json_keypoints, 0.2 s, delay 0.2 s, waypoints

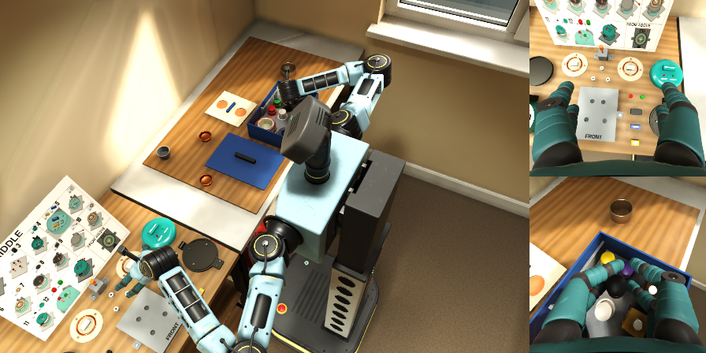R 402 -476 116, 36 -61 -71, -86 -52 1, 5, tips 19 1 127, 19 22 131, -19 19 133, -19 -23 132. L 403 416 212, 61 5 -79, 9 -100 0, 112, tips 19 66 131, 19 -66 131, -19 -66 131, -19 66 131. Base. Camera -213 603 1316, 34 -47 -82, -87 -50 -7
{"right": {"points": [358.4, -403.0, 201.2, 412.8, -469.4, 116.3, 391.0, -482.6, 116.5], "thumb": [18.7, 0.8, 126.7], "index": [18.6, 22.4, 131.1], "middle": [-18.6, 18.9, 132.9], "ring": [-18.6, -23.4, 131.7]}, "left": {"points": [329.4, 410.0, 307.0, 408.6, 350.8, 212.4, 396.9, 481.9, 212.1], "thumb": [18.6, 66.1, 131.0], "index": [18.6, -66.1, 131.0], "middle": [-18.6, -66.1, 131.0], "ring": [-18.6, 66.1, 131.0]}, "base": [0.0, 0.0, 0.000]}

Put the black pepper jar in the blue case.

{"right": {"points": [357.7, -403.6, 166.3, 412.7, -469.5, 81.5, 391.1, -482.6, 81.4], "thumb": [18.7, 0.9, 126.6], "index": [18.6, 22.3, 131.0], "middle": [-18.6, 13.5, 131.5], "ring": [-18.6, -17.9, 130.4]}, "left": {"points": [329.4, 410.2, 307.6, 408.1, 350.6, 212.7, 396.9, 481.8, 212.4]}, "base": [0.3, 0.5, -0.001]}
